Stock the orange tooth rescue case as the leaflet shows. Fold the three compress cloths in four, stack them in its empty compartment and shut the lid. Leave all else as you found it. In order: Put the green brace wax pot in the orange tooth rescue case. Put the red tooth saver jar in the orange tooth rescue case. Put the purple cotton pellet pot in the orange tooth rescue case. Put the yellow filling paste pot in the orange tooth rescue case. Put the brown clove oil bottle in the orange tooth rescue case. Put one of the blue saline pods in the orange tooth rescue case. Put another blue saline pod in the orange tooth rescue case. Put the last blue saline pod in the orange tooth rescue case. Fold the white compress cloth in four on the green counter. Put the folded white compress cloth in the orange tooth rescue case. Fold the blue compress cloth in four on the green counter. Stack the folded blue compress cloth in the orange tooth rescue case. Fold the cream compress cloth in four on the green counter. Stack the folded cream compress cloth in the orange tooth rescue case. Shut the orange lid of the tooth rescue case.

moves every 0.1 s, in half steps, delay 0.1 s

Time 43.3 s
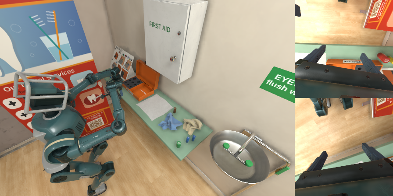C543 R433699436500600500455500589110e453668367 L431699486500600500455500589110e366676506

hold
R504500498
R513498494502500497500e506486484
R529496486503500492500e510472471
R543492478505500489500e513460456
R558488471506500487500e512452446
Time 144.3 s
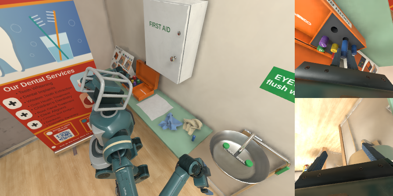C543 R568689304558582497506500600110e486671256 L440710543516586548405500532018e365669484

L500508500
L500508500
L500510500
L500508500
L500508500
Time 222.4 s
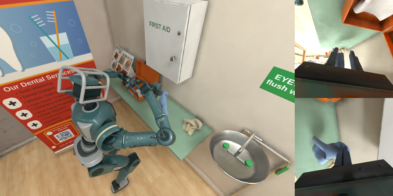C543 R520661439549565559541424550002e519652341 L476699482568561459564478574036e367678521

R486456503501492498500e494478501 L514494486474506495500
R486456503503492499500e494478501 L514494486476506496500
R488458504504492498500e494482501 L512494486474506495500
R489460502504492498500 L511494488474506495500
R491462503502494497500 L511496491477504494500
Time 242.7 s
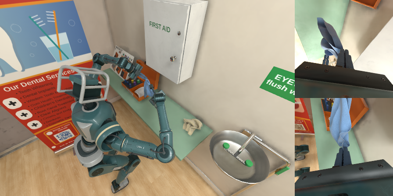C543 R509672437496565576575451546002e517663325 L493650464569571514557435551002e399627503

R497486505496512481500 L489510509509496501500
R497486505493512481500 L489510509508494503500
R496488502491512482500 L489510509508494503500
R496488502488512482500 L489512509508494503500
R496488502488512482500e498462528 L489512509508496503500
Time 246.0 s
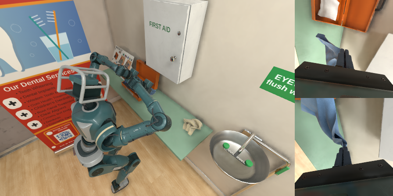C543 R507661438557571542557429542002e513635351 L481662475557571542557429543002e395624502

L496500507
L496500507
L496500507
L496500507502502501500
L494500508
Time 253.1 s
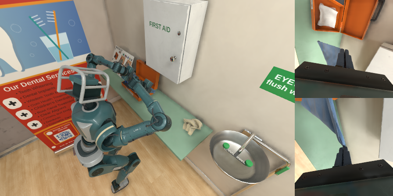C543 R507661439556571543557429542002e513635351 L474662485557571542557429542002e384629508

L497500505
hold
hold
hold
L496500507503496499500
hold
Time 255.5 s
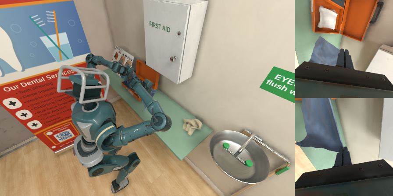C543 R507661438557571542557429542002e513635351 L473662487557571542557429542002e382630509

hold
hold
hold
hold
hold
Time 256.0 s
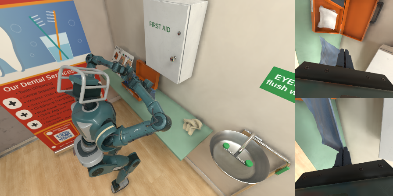C543 R507661438557571542557429542002e513635351 L473662487557571542557429542002e382630509

hold
hold
hold
hold
hold
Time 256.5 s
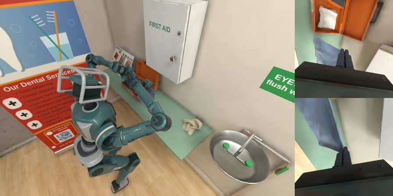C543 R507661438557571542557429542002e513635351 L473662487557571542557429542002e382630509

hold
hold
hold
hold
hold
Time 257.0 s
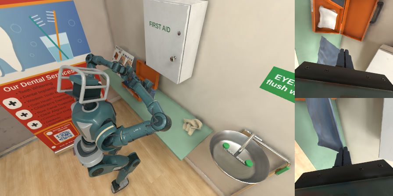C543 R507661438557571542557429542002e513635351 L473662487557571542557429542002e382630509

hold
hold
hold
hold
hold
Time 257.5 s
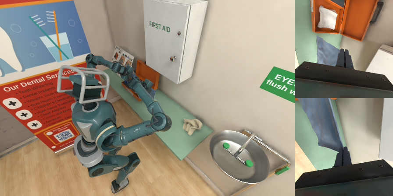C543 R507661438557571542557429542002e513635351 L473662487557571542557429542002e382630509

hold
hold
hold
hold
hold
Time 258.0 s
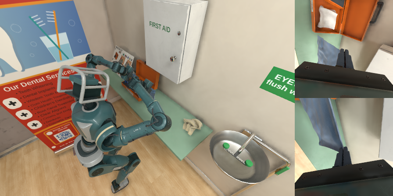C543 R507661438557571542557429542002e513635351 L473662487557571542557429542002e382630509

hold
hold
hold
hold
hold
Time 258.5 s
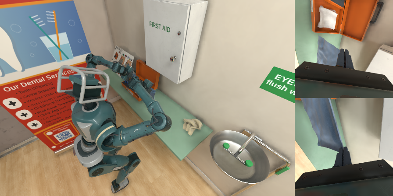C543 R507661438557571542557429542002e513635351 L473662487557571542557429542002e382630509

hold
hold
hold
L501500498500500500490
L502500497
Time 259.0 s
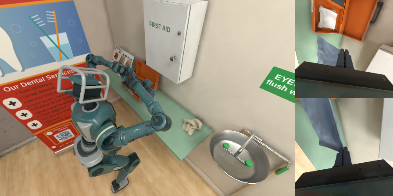C543 R507661438557571542557429542002e513635351 L473662486557571542557429542002e382630509

L504500493
L506498494
hold
L501500498
hold
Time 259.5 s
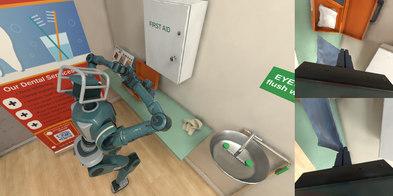C543 R507661438557571542557429542002e513635351 L474662486557571542557429542001e384629508

hold
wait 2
R500500493 L500500493
R502500482 L502500482
R505500467 L506500466
R508500455 L508500452
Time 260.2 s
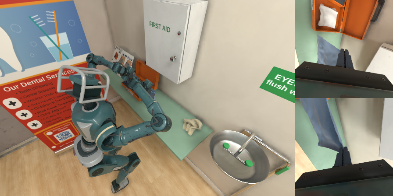C543 R507661437557570542557429542002e513636349 L474662484557571542557429542001e385629507

R512500446499500502500 L511500445
R514502442 L514502442e537472470
R515504445e496516437 L517504446e538474468
R516504451 L516504451e536478471
R516502458 L516502458500502500500e534484475
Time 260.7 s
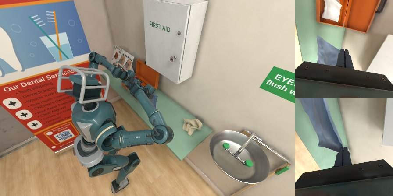C543 R511662422557571542557429542002e513641332 L477662469557571543557429542001e396621499

R516504462 L516504462e530488477
R514504468 L514506468e526492479
R512506475 L512506475
R511506483 L509504482
R508506488 L508506488
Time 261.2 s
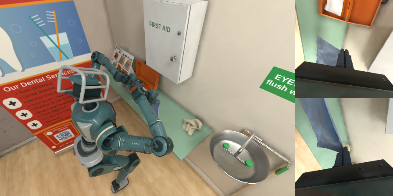C543 R515663413557571542557430542002e512645324 L481663460557571542557429542001e402619494

R505510496 L508512496
R506516502 L506516502
R512526508 L512526508
R518536512 L518536512
R522540514 L521542516
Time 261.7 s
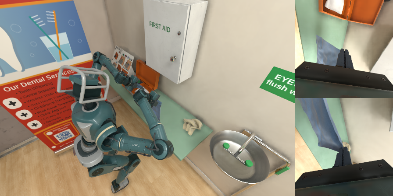C543 R517667413557571542557430542002e513648323 L484668460557571542557429542001e406621495

R522540517 L521540516
R521538516 L521536516
R522534517 L523532516e514512504
R523532516 L523530516e512512503
R523530516 L522530517e513514506
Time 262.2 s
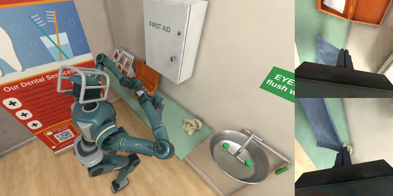C543 R522676417557571542557430542002e515652324 L489677464557571542557429542001e409625496

R523530516 L524530518
R524528518 L524528518
R524528518 L524528518
R524528518 L525528517
R525528517 L527528518
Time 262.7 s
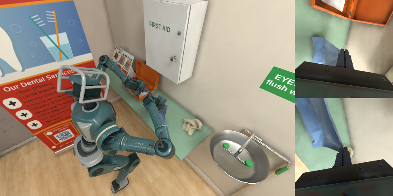C543 R529684422557571542557430542002e517655327 L495685469557571542557429542001e413629498

R527526518 L527526518
R527526518 L525524519
R525526519 L525526519
R525526519e504504515 L525526519
R525524519 L525524519
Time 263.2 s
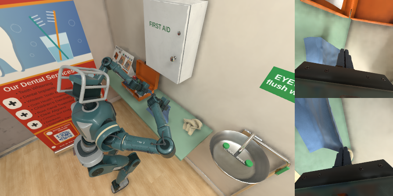C543 R536691427556571542557430542002e518659330 L502692474557571542557429542001e417634499

R528522519 L527522521e513512499
R528524519 L528524519
R528524519 L528522519
R527522521 L527522521
R527522521 L527520521
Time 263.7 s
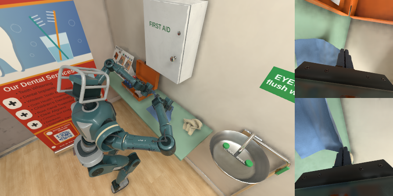C543 R543698432556571542557430542002e520660334 L509698479557571542557429541001e421639499

R530520520 L529520522
R530520520 L529520522
R529520522 L530520520
R529518522 L530520520
R529518522 L529518522
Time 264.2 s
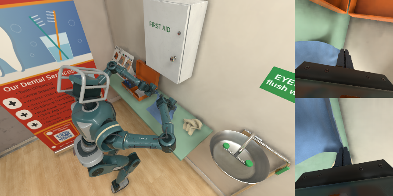C543 R551704439556571542558430542002e521664341 L518704485557571542557429541001e425645499

R528516519 L527516521e513514494
R523514516501500498500 L523512516e512508493
R517508511 L517508511
R509504508 L510504507
L504502505
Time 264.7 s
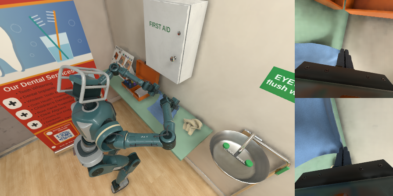C543 R557707443557571542557429542002e522665345 L524708490557571542557429541001e428648498

R502500501
L500500500
hold
hold
hold
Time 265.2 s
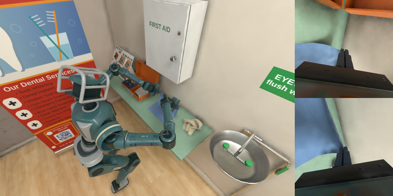C543 R557707443557571542557429542002e522665345 L524708490557571542557429541001e428648498

hold
R498500496 L497500498
R496500492 L494500494
R490500486 L488500489
R483498482 L482500483
R478498478 L477498480497500501500
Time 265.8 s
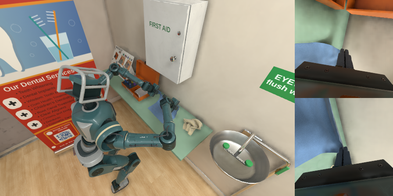C543 R555707441557571542557429542002e522665342 L522708488557571542557429541001e427647498

R475500476498500499500 L474498478
R473500475 L474500478
R474502478e496492478 L474502478
R473504479 L473504479
R471508478 L470508480e493490500
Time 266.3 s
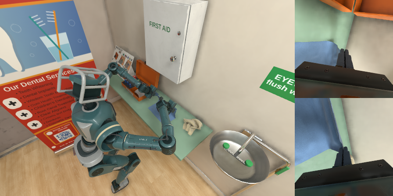C543 R549707435557571542557429542002e521665337 L516708482557571541557430542001e426646499

R471512478 L471512478
R473516479 L473514479
R475516481 L472518481
R475518481 L473518482
R473518482 L473518482
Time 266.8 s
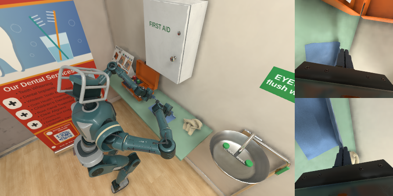C543 R542711430557571542557429542002e520666333 L508712477557571541557430542001e424645499

R475520483 L476520482
R478522483 L478522483
R478524483 L478524483
R477526484 L477524484
R477526484 L477526484e508504496
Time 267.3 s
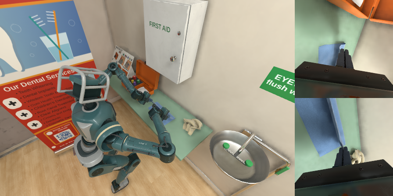C543 R535717425557571542557429542002e519669329 L501718472557571541557430542001e425647500

R479526484 L479526484
R481526485 L479526484
R482526488 L480526487
R483526489 L480526487
R486524488 L483524486
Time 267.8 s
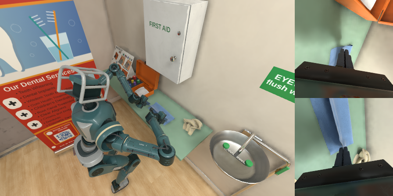C543 R530724421557571542557429542002e519673327 L496725468557571541557430542001e427650499

R488522489 L484522487
R491516492 L490516493
R495510497 L492510497
R498504499
hold
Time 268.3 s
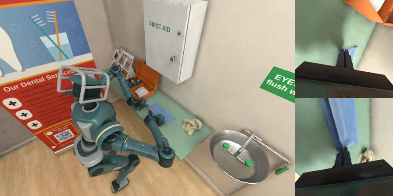C543 R528728419557571542557429542002e518675326 L493728466557571541557430542001e429652499

hold
hold
R500500500500500500517 L500500500500500500518
hold
hold
hold
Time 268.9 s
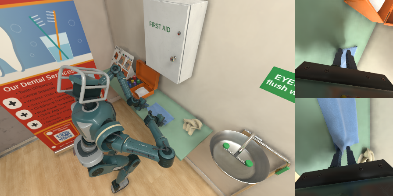C543 R528728419557571542557429542019e518675326 L493728466557571541557430542019e429652499

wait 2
R493500496 L495500497
R485500490e499494494 L488500489
R476498482 L476500482
R468496476 L468498476
R466494475498500503500 L466494475497496501500
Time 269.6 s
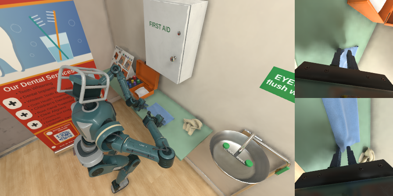C543 R524727417557571542557429542019e518674323 L490728463557571541557430542019e429652498

R473488475495498504500 L472486477494492501504
R485468476489494505500 L481470478486488503500e494482498
R496452473486492507500 L490454479481484504500e486474503
R503452473486492510500 L499452480478482504500e487478501
R509464475486492510500 L504462483479478503504
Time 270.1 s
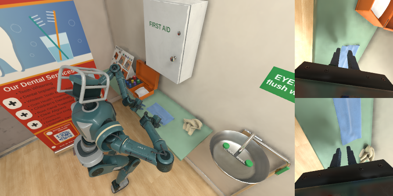C543 R519720409552576538558436550019e514669317 L484721457552577539553436555023e427648498

R515474481486492510500 L509474487481476504500
R517480485489492509503 L513480487481474504503
R522486488489492509500 L518484491481474504500
R526486491489492509500 L523486491481474504500
R528488494487492508500 L524488492481474504500
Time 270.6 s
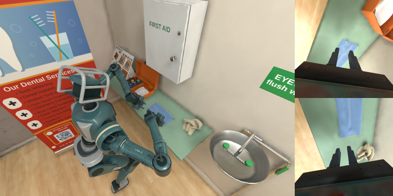C543 R524714405542585533559447562022e512666313 L488714454541585534540450577030e429648497

R528490494487492508500 L527488492481472504504
R531490497489492509500 L531488494481472504500
R534490496490494508503 L532490495481472504500
R536492497490494508500 L531492494479474503500
R534494499489492509500 L531494494479474503504
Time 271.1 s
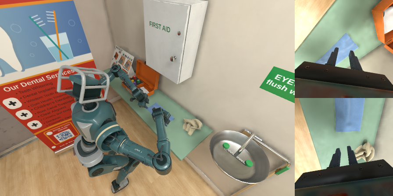C543 R531712404534590526558458570025e513665314 L495712452530591528522465591034e432650495

R534496499489492509500 L533496493482474502500e514506486
R534498499487492508500e508486520 L533498493482474502500
R536500497487492508500 L532498492483472503500
R534500499490492508500 L528500494482472505500
R534502499491492511500 L529502493486472507500
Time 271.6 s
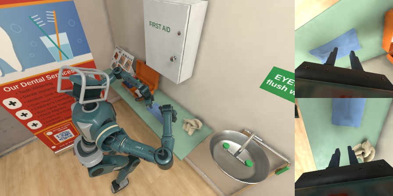C543 R540711404524595518555471578025e515662319 L503711451522596518499482598038e436653491

R533504501491490511503 L529504493488470507503
R533506501491490511500 L528506494490470508500
R535508502489490509500 L529510496488470507500
R537510503489490509500 L531512494488468507500
R537512503491490511500 L531514494490468508500
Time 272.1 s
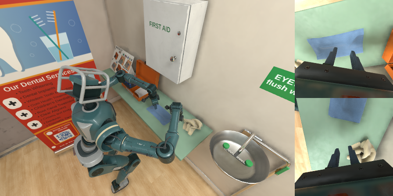C543 R550712404513599510550485585028e518662329 L511712449510599510470494595041e443658483

R537514503491490511500 L529516493490470508500
R538514504491490511500 L528518494490472508503
R535514504492490509500 L527516496491474506500
R531512504493492507500 L525516495492476504500
R522510503494494506500 L517512497493482503500
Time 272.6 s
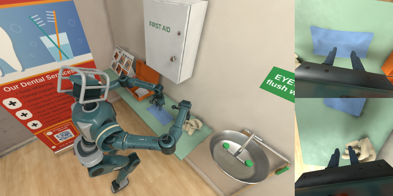C543 R560716405502600503542497591028e521663340 L519717447501600502446499584044e449664473

R515506503496496502500 L510508499496490502500
R506502502497498501500
hold
R500500500 L500500500
hold
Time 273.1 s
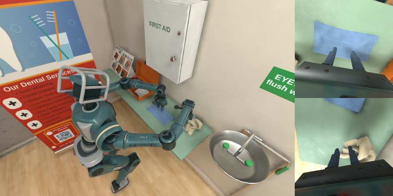C543 R563717406500600500540500592028e522663343 L521718447500600500441500581044e450665471

hold
R503506502 L500504500500498500500
R506512506 L500510500
R507520512 L499522502e501504503
R510528514 L497530501
R508534513 L498534499
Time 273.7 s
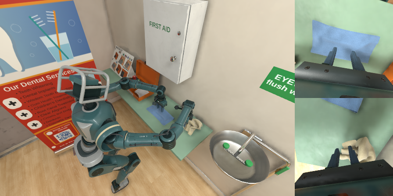C543 R564720407500600500540500592028e522664344 L521721447500600500440500580044e450665472

R506538509 L498536499
R502538504 L500534500
R502536501501500498500 L500532500
R500528500 L500524500
R500518500 L500516500
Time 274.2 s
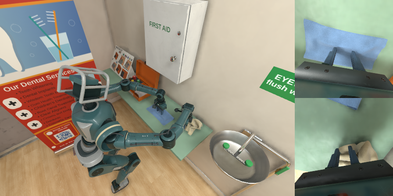C543 R565730409500600500540500592028e522669347 L520730447500600500440500580044e450671472

hold
hold
R500500500
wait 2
R500502500 L500502500
R500504500 L500506500
R500506500 L500508500
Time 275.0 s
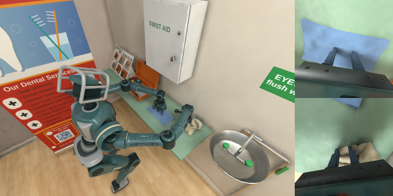C543 R565731409500600500540500592028e522669347 L520732447500600500440500580044e450672472

R500508500 L501506498500500500497
R500508500 L501506498500500500509
R500508500 L500506500
L500508500
R500510500499500502497 L500508500500500500493
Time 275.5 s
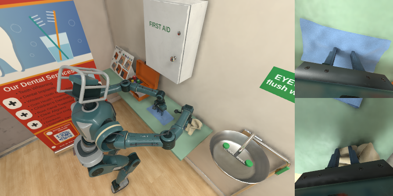C543 R565732409501600501540499592028e523670347 L520733447500600500440500580043e450672472

R500510500499500502497
R500508500500500500497
R500508500500500500490 L500506500
R500510500499500502497 L500506500500500500492
R498510499499500502506
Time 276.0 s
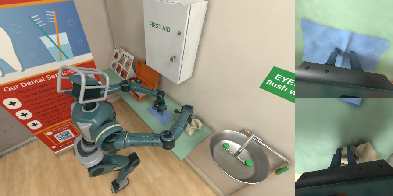C543 R565732409501600501540499592015e523670347 L520733447500600500440500580032e450672472

R498508499
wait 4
R499510497
hold
hold
L502508501
R499508497
hold
R501510498 L500506500
hold
hold
hold
